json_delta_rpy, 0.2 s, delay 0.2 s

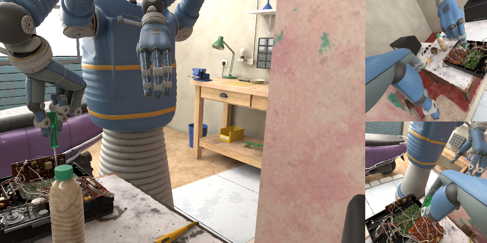R 504 -574 237, -19 -2 -98, -46 89 7, 6, tips 27 53 197, 30 100 199, 11 71 102, -18 61 94. L 483 -236 318, 0 0 -100, -86 50 0, 154, tips 26 17 196, 37 -167 198, 7 -168 200, -22 -169 194. Camera 1344 -841 464, -72 64 -25, 66 75 2

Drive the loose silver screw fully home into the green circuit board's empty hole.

{"right": {"position": {"x": 0.1, "y": 0.3, "z": -1.5}, "grip": 0.00}, "left": {"position": {"x": 0.1, "y": 0.2, "z": 0.0}}}
